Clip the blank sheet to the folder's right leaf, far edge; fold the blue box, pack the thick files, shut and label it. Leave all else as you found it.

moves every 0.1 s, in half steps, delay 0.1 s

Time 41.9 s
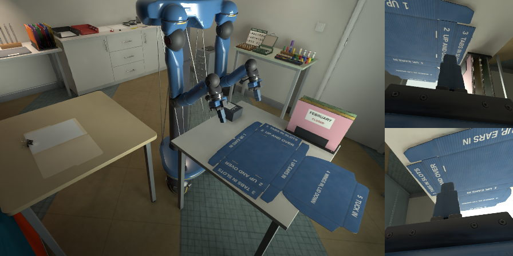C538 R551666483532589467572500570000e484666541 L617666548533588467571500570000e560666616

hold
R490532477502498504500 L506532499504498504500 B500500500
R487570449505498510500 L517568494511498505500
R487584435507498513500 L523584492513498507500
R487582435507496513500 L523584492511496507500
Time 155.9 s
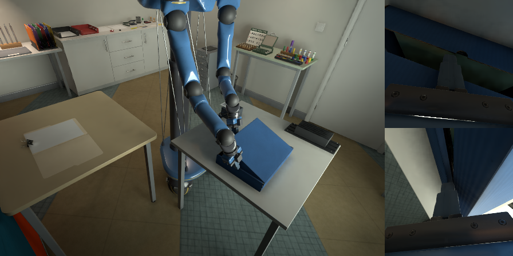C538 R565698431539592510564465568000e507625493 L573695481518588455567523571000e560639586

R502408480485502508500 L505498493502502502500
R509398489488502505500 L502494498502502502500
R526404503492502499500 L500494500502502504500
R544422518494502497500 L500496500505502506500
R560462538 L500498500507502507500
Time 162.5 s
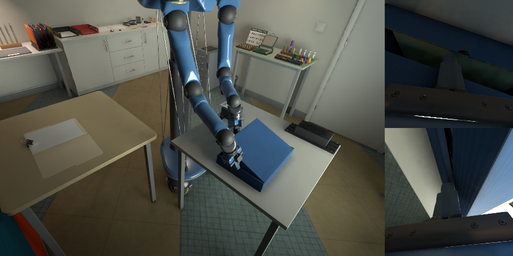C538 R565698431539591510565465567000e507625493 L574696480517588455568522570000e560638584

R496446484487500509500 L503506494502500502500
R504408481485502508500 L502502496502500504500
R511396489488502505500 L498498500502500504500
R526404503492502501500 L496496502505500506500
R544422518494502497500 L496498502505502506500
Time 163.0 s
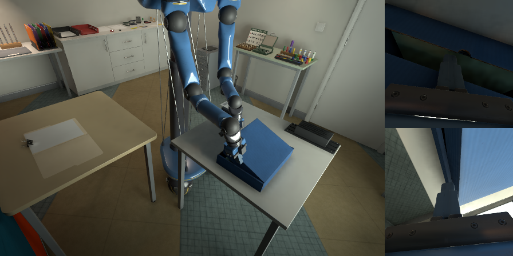C538 R565682427534594501568475569000e507628497 L575696479515589457568522570000e561638584

R560462538 L498502502507502507500
R568502551498500498500 L498502502509502509500
R557540550 L498504502509502509500
R536566541 L496504504507502507500
R515572527 L496504504505502506500
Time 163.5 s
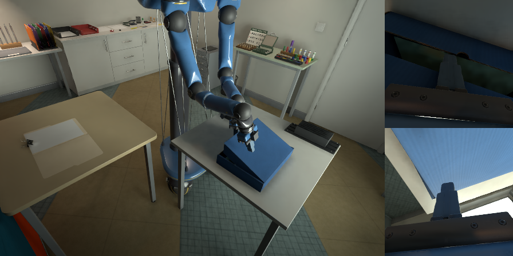C538 R580675438536593497568476569000e512629503 L573696480508593463568522570000e562637581

R501566514 L496504502504502504500
R497554508 L494504505
R495550507 L496498502498500498500
R494542505 L500496498
R500522502
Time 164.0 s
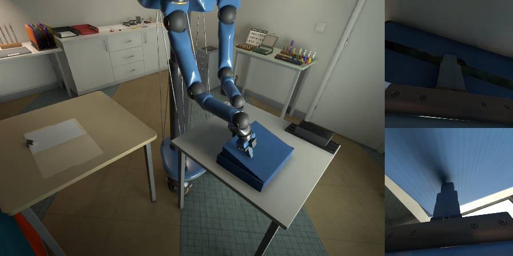C538 R582690442536593497568476570000e511631506 L571697482506594466568522570000e561637582

hold
hold
R500514500 L489482509
R500522500 L474464523
R500522500 L469454529498498498500
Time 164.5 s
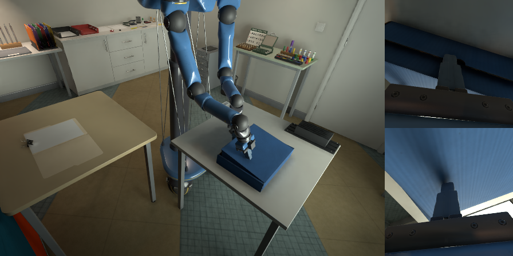C538 R581692442536593497568476570000e511631506 L570696484506594465568522570000e561638583

R500520500 L467450532496498496500
R502520500 L469444529495498494500
R502518500 L471446527496498496500
R502512498 L484468516498500498500
L496492504
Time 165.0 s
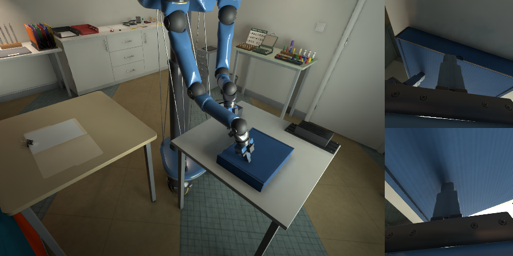C538 R581697442536593497568476570000e511631506 L562681492509592462568522570000e558641593

hold
hold
R502496498 L534490523500500496500
R502486498 L569478549499500494500
R502478500 L583476560499500494500
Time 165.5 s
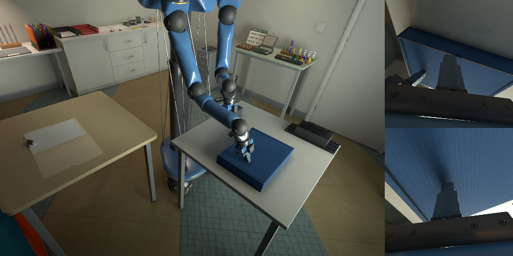C538 R581697442536593498568476569000e511631506 L564679494511592461568521570000e558642595

R502474502 L583476560497500492500
R499474506498498500500 L581474560497500490500
R497476510494496501510 L578474558499498490500
R494478521490490503507 L578476556499498492500
R492480535487484507511 L578476554499500490500
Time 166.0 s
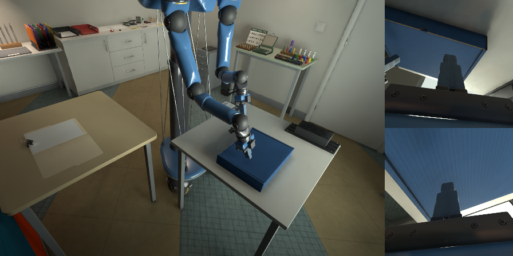C538 R581691444536593496567478571000e510633508 L587672511517590460570518570000e560644609

R489480549481478510500 L576476555499500488500
R488482562475474511513 L574478555499498488500
R483482574469468511500 L574478555499498488500
R481482586463462516510 L574476553497500488500
R480484599460458518500 L572476551497500488500
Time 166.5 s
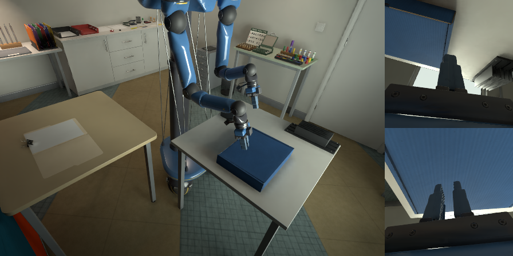C538 R578686458529594483550500587019e503640523 L608666526526587458571512570000e559645617

R479484605458456518510 L570478551499498486500
R479484607456454519500 L570478551499498486500
R479482607456452519511 L569476549497500486500
R479482609456452519500 L571476549497500486500
R481482609456454519510 L571476549499498488500
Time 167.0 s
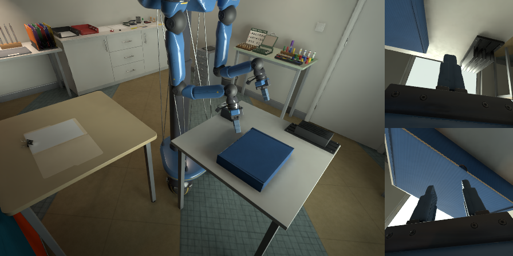C538 R572680487526586457506543590050e484645542 L628659540536582456572506569000e557645620

R483482608456454519500 L569478549499498488500
R484484602458456518500 L565480546499500488500
R490490563475474511500 L541488528499500492500
R498498520492492505500 L513496509
hold
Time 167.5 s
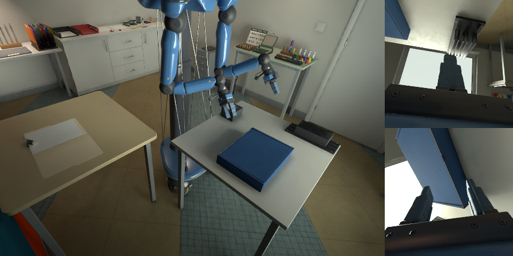C538 R567676513534571438467570563060e468644542 L644654552544577454572500569000e559645618

R502502498502500500500
hold
hold
hold
L498498502
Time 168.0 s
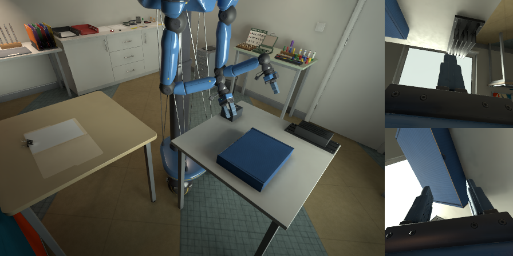C538 R567675513534571438466571562060e468644542 L645654552544577454572500570000e559645618

L498498504
hold
hold
hold
B496502503
B489506509
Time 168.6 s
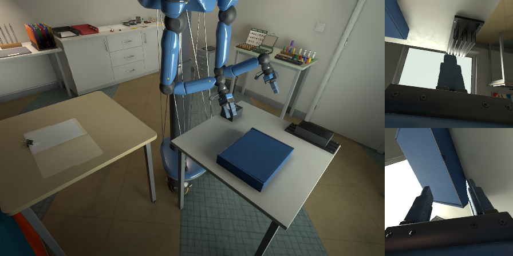C538 R567676513534571438466571562060e469644542 L645653553544577454572500570000e559645618

L498498504 B480511515
B472516521
B466520526
B461523531
B457524533
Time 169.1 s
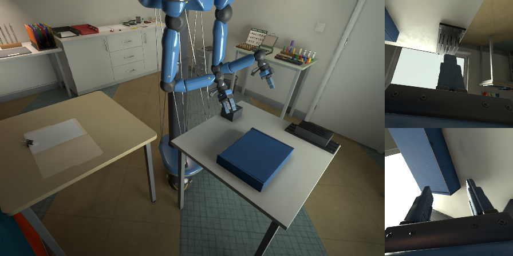C538 R569676531538571441462570560060e468644553 L644653575547577458567499574000e554645635

B455524535
R498500500 B455524535
B456524534
B459523532
B464520529
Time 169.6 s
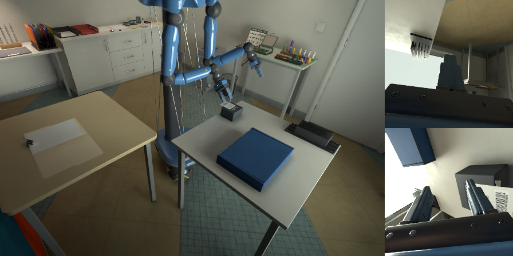C538 R569676567546571446455571554060e466644576 L636653621553577464557500582000e539645668

B470517524
B477513518
B485509513
B493504506
hold
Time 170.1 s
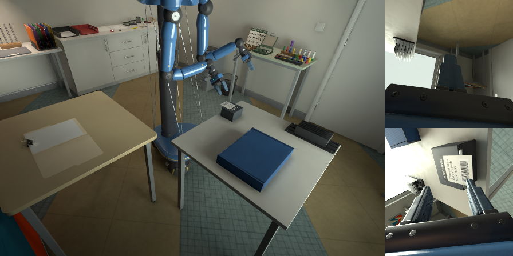C538 R566675590550571450450571550060e463644589 L629653650556577468549500587000e528645688

hold
hold
hold
hold
hold
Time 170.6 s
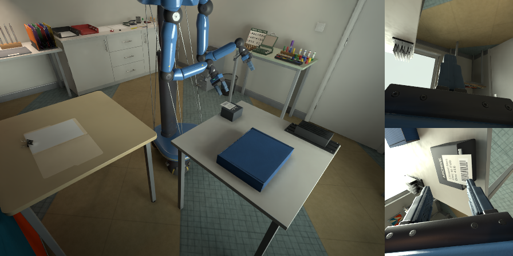C538 R566676590550571450450571550060e463644590 L629653649555577469549500587000e528645688

hold
hold
R502524496
R503548494
R505554491
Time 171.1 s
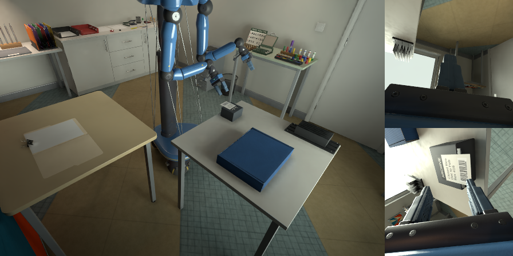C538 R566678590550571450450571550060e463644590 L629653650555577469549500587000e528645688

R507548489
R513540487
R516534482
R518530482
R516524484500500500460
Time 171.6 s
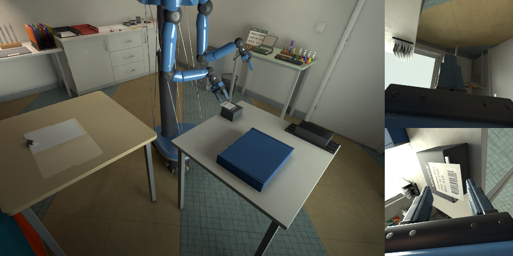C538 R569691586550571450450571550060e464644591 L629653650556577469549500587000e528645688

R509512491500500500460
R500500500500500500460
hold
hold
R500498500500500500460
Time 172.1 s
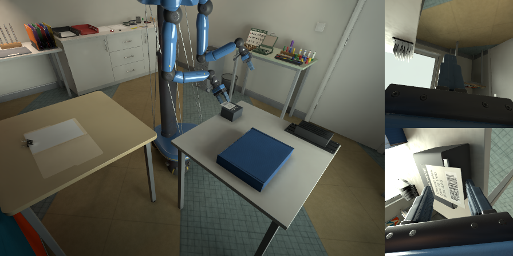C538 R571694584550571450450571550050e465644592 L629653650556577469549500587000e528645688

R500498498500500500464
hold
R500500500
hold
hold
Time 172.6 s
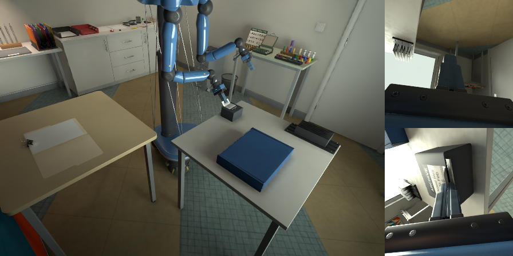C538 R571693584550570450450571550000e465644592 L629653650556577469549500587000e528645688

R502488500
R506470495
R509458491
R511456489
R513450487
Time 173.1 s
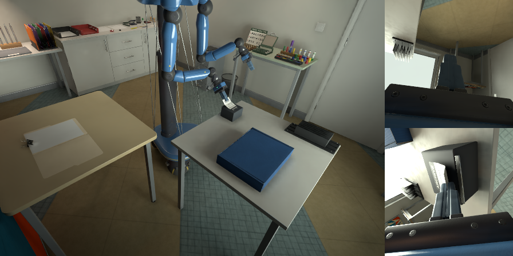C538 R572687583550571450450571550000e465645592 L629653650555577469549500587000e528645688

R513442485
R512442479
R515446466498498500500
R522464435
R528482405500498500500
